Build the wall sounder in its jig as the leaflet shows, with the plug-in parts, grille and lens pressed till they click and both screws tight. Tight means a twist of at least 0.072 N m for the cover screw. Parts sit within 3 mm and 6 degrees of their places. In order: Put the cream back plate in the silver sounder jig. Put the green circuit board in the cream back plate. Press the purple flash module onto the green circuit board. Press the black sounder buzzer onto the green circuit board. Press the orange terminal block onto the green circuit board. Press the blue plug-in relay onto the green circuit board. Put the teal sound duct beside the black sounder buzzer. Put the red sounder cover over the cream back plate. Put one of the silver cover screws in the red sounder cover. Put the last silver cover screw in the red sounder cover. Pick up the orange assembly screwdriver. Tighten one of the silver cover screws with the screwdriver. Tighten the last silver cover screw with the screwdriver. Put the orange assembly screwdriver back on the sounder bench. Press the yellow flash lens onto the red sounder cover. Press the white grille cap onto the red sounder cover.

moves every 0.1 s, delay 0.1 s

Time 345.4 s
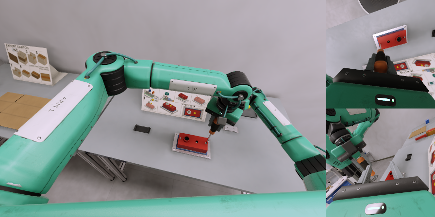C549 R565617347408498461463538585055e631620276 L555620321500600500416500555029e462556322 E498549

L499499499500442499500
L499499499500441499500
L499499498500441499500
L499499498500441500500
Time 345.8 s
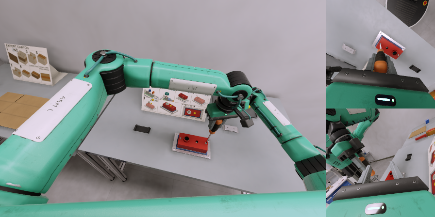C549 R565617347408498461463538585055e631620276 L555621321500600500404500473029e462555322 E498549

L499498499500442500500
L499498499500442499500
L499499499500441499500
L499500499500441500500
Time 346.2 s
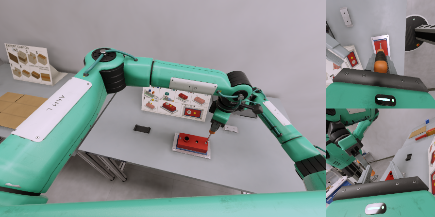C549 R565617347408498461463538585055e631620276 L555620321500600500457500410029e462554322 E498549

L499499499500441500500
L499499499500441500500
L499499499500441499500
L499499499500442499500
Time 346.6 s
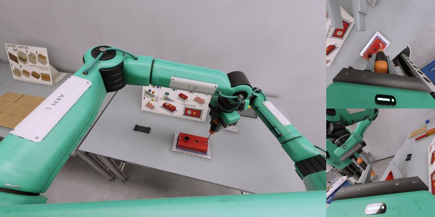C549 R565617347408498461463538585055e631620276 L555621321500600500540500409029e463552322 E498549

L499498499500442500500
L499498499500441500500
L499499498500441500500
L499499498500442500500e504492498
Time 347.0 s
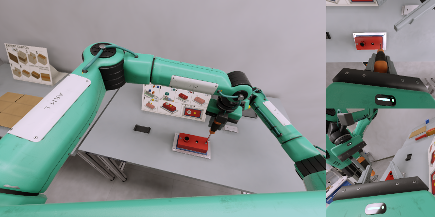C549 R565617347408498461463538585055e631620276 L555621321500600500596500471029e463550322 E498549

L499499499500441500500
L499499499500445500500
L499503499500465500500
L498505499500491500500
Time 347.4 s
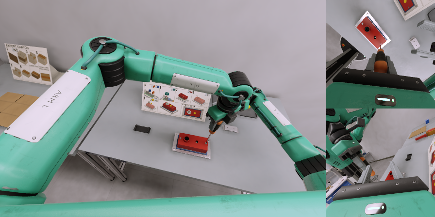C549 R565617347408498461463538585055e631620276 L555621321499600500586500552029e464547321 E498549

L498504499500522500500
L498502499500545500500
L499502499500557500500
L499502499500559500500
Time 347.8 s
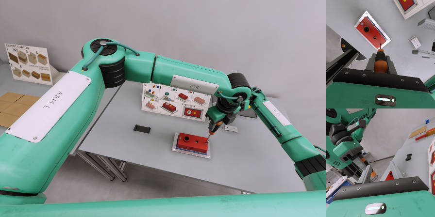C549 R565617347408498461463538585055e631620276 L555622321500600500595500532029e464548322 E498549

L499502499500559500500
L499502498501559500500
L499502498501560500500
L499502499500560500500
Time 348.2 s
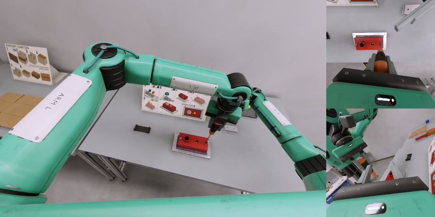C549 R565617347408498461463538585055e631620276 L555622321500600500587500451029e464551322 E498549

L499502499500560500500
L498502499500560500500
L498502498500560500500
L499502499500560500500
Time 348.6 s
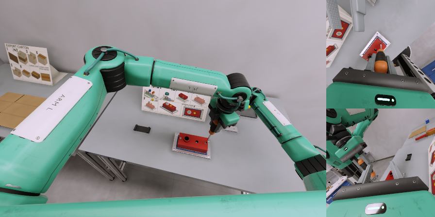C549 R565617347408498461463538585055e631620276 L555622321500600500519500402029e463553322 E498549

L499502499500559500500
L499502499500559500500
L499502498500560500500
L499502498500560500500
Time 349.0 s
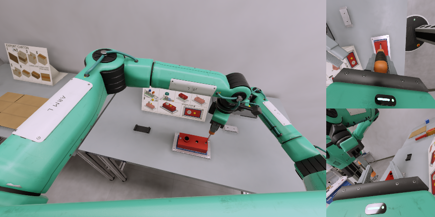C549 R565617347408498461463538585055e631620276 L555622321500600500439500421029e463555323 E498549

L498502498500560500500
L498503499500559500500
L499503499500559501500
L499503499500560501500
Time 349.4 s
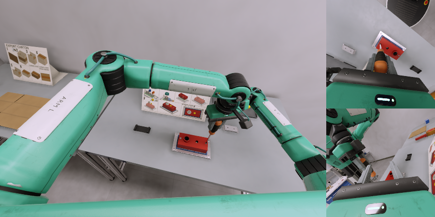C549 R565617347408498461463538585055e631620276 L555622321501600500400501494029e462556323 E498549

L499503499500560501500
L498503499500556500500
L498503499500536500500
hold
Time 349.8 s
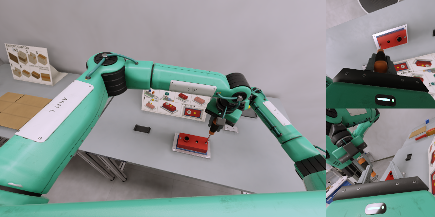C549 R565617347408498461463538585055e631620276 L555622322500600500429500570029e463557323 E498549

L499503498500503501500
hold
hold
L498499499
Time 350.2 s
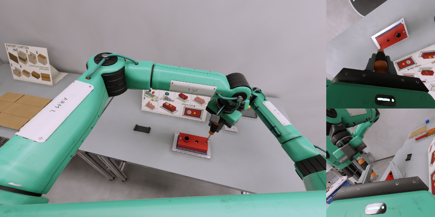C549 R565617347408498461463538585055e631620276 L555622321500600500438500578029e463557323 E498549

L498496499500497500500
L498495499500477500500
L498495498500455500500
L499497498500444500500
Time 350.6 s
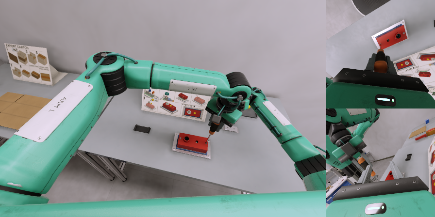C549 R565617347408498461463538585055e631620276 L555621321500600500428500569029e462556322 E498549

L500498498500442499500
L499499499500441499500
L499499499500441499500
L499499499499441500500
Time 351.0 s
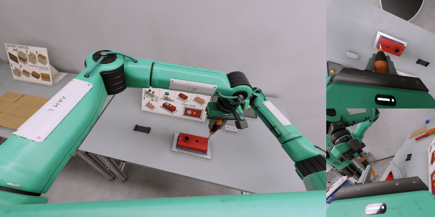C549 R565617347408498461463538585055e631620276 L555621321500600500400500493029e462555322 E498549

L499499499499441500500
L499499499500441500500
L499499499501442500500
L499499498500442500500
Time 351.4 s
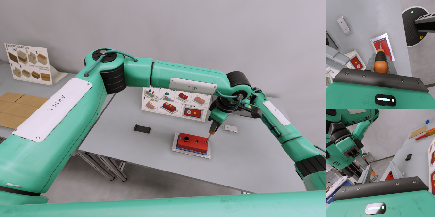C549 R565617347408498461463538585055e631620276 L555621321500600499440499420029e463554322 E498549

L499499498500441499500
L499499499500441499500
L499499499500442500500
L499498499500441500500e505491498
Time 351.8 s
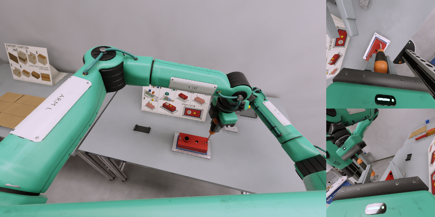C549 R565617347408498461463538585055e631620276 L555621321501600500521500402029e463553322 E498549

L499498499500441500500
L499499499500442500500
L499499499500441500500
L499499499500441500500
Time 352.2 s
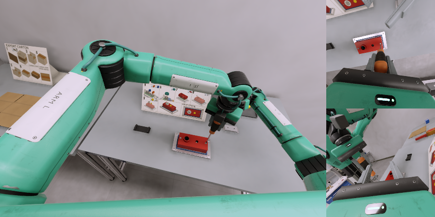C549 R565617347408498461463538585055e631620276 L555621321500600500587500452029e463549322 E498549

L499499499500442500500
L498499499500442500500
L498499499500445500500
L499502499500465500500
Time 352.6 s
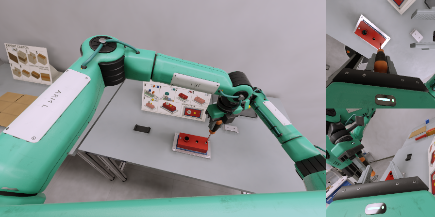C549 R565617347408498461463538585055e631620276 L555621321499600500594500534029e464546321 E498549

L499505498500491500500
L499505498500521500500
L498503499500545500500
L498503499500557500500
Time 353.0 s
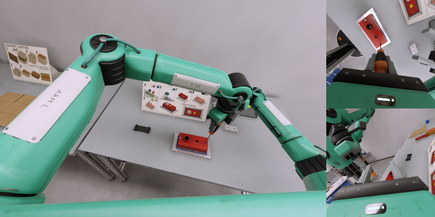C549 R565617347408498461463538585055e631620276 L555622321500600500586500551029e465546321 E498549

L499503499500559500500
L499503499500559500500
L499503499500560500500
L499503499500560500500
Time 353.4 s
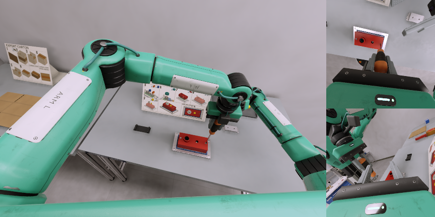C549 R565617347408498461463538585055e631620276 L555622322500600500596500471029e464549322 E498549

L499503498501560500500
L498503498500560500500
L498503499500560500500
L499503499500560500500
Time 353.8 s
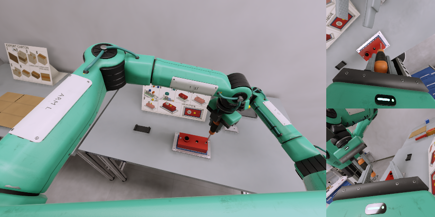C549 R565617347408498461463538585055e631620276 L555622321500600501540501408029e463551322 E498549

L499503499500560500500
L499503499500560500500
L499503498500560500500
L499503498500559500500
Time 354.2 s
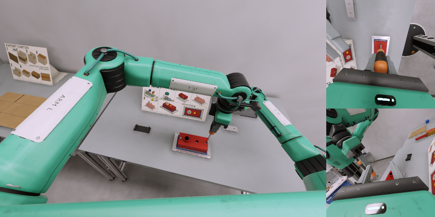C549 R565617347408498461463538585055e631620276 L555622322500600500457500410029e463553322 E498549

L498503498500559500500
L498503499499560500500
L499503499499560500500
L499503499500560501500
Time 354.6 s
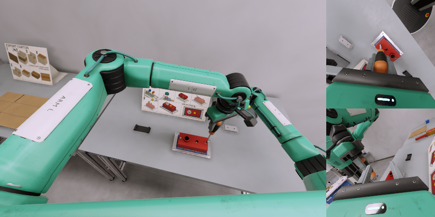C549 R565617347408498461463538585055e631620276 L555622321500600500404500473029e462555323 E498549

L499503498500560501500
L498503498500560500500
L498503498500556500500
L498503499500536500500
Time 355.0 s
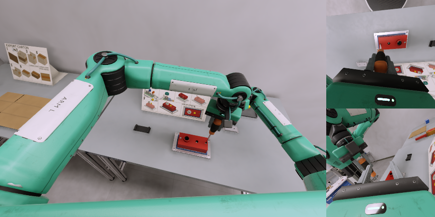C549 R565617347408498461463538585055e631620276 L555622322500600500417500556029e463556323 E498549

L499503499499514501500
hold
hold
L498499498500501500500
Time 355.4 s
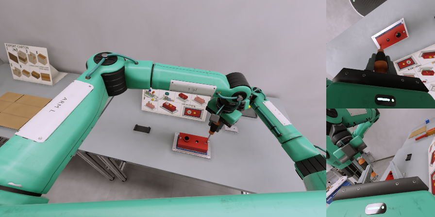C549 R565617347408498461463538585055e631620276 L555622322500600500438500579029e463557323 E498549

L498496498500497500500
L498495498500477500500
L499496498500455500500
L499497498500444500500
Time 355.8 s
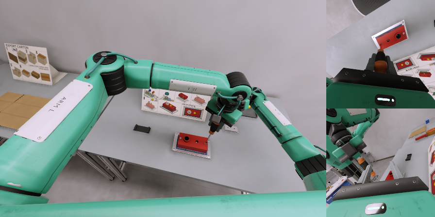C549 R565617347408498461463538585055e631620276 L555621321500600500428500570029e462556322 E498549

L499498499500441500500
L499499499500442499500
L499499499500441499500
L499499499500442499500
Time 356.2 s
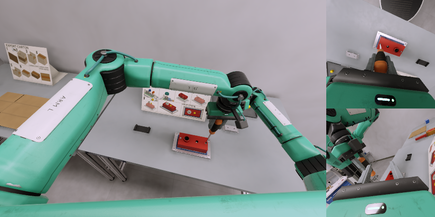C549 R565617347408498461463538585055e631620276 L555621321500600500400500494029e462555322 E498549

L499499499500441500500
L499499499500441500500
L499499499500441499500e503493499
L499499499500442499500
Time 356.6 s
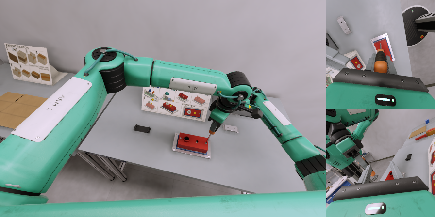C549 R565617347408498461463538585055e631620276 L555621321500600500440500420029e463553322 E498549

L499498499500442500500
L499499498500441500500
L499499498500442499500
L499499499500442499500
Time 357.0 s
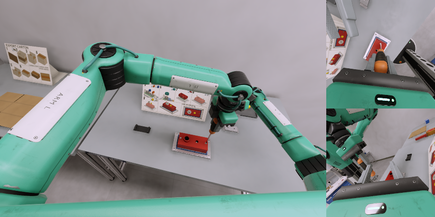C549 R565617347408498461463538585055e631620276 L555621321500600500521500402029e463550322 E498549

L499499500500441500500
L499499499500441500500
L499499498500441500500
L499499499500441500500
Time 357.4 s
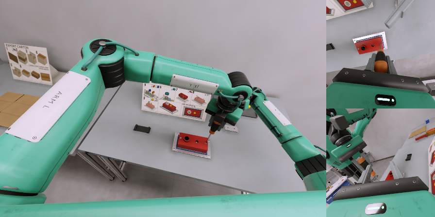C549 R565617347408498461463538585055e631620276 L555621321500600500587500451029e464548321 E498549

L499499499500442500500
L498498499500442499500
L498499499500446499500
L498502499500465500500
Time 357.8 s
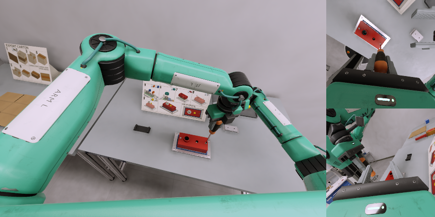C549 R565617347408498461463538585055e631620276 L555621321500600501594500534029e464545321 E498549

L499505499500490500500
L499504499500521500500
L499503499500545500500
L499503499500557500500
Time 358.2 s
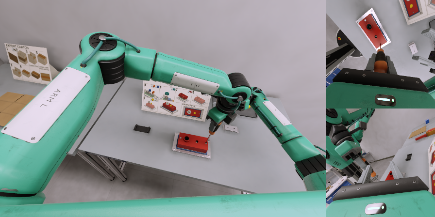C549 R565617347408498461463538585055e631620276 L555622322500600500586500551029e465545321 E498549

L499503499500560500500
L499503499501560500500
L499503498501560500500
L499503499500560500500
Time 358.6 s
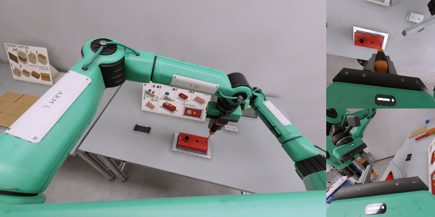C549 R565617347408498461463538585055e631620276 L555622322500600500595500470029e464548322 E498549

L499503499500559500500
L499503499500560500500
L498504498500560500500
L498504498500559500500
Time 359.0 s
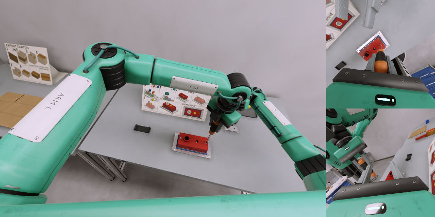C549 R565617347408498461463538585055e631620276 L555622322500600500540500408029e464551322 E498549

L498504498500560500500
L499504499500560500500
L499504499500560500500
L499504499500560500500
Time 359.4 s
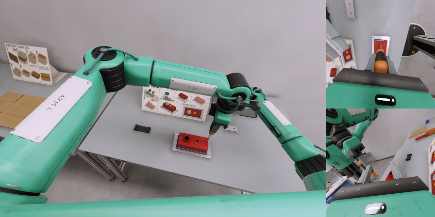C549 R565617347408498461463538585055e631620276 L555622322500600500457500410029e463553322 E498549

L499504498500560500500
L499504498500560500500
L499504498500560500500
L499504499500559500500
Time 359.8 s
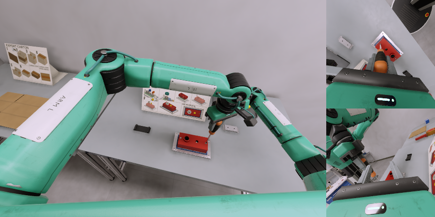C549 R565617347408498461463538585055e631620276 L555622322500600500403500474029e463555323 E498549

L499504499500559501500
L499504499500559501500
L498504498500556500500
L498504498500536500500
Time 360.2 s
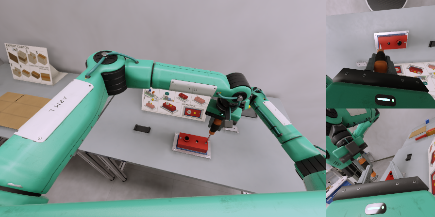C549 R565617347408498461463538585055e631620276 L555622322500600500417500555029e463556323 E498549

L498504498500515500500
hold
L499504499
L499503499
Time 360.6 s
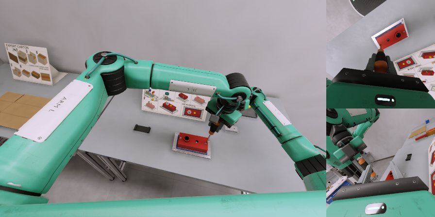C549 R565617347408498461463538585055e631620276 L555622322500600500438500579029e463556323 E498549

L499500499
L499497498500496500500
L498495498500477500500
L498495498500455500500
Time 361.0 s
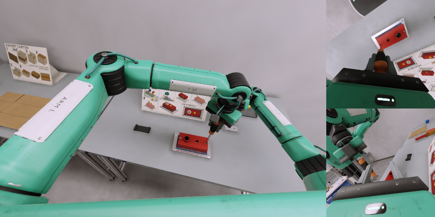C549 R565617347408498461463538585055e631620276 L555622321500600500436500577029e463556322 E498549

L499497499500444500500
L499499499500442500500
L499499499500442499500
L499499498500441499500
